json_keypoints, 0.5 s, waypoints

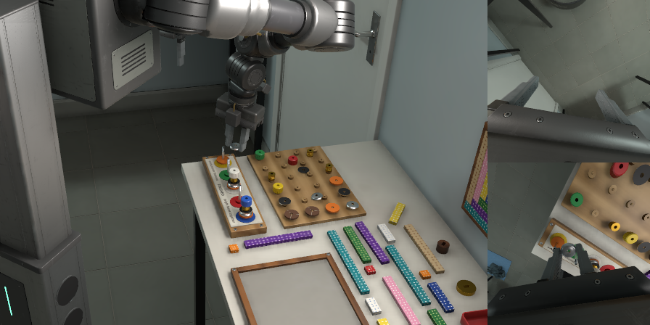R 447 -171 95, 0 9 -100, -1 -100 -9, 28. L 633 172 171, 0 0 -100, 0 100 0, 110. Camera -801 -832 1010, 73 37 -57, 48 -88 3
{"right": {"points": [447.5, -181.3, 214.2, 447.3, -146.7, 96.7, 446.7, -194.7, 92.5]}, "left": {"points": [632.7, 172.3, 290.6, 632.7, 237.3, 170.6, 632.7, 107.3, 170.5]}}

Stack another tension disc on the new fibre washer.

{"right": {"points": [445.6, -149.1, 210.0, 445.2, -127.6, 91.5, 445.0, -147.5, 89.6]}, "left": {"points": [633.2, 172.7, 290.5, 633.0, 237.7, 170.5, 633.3, 107.7, 170.5]}}
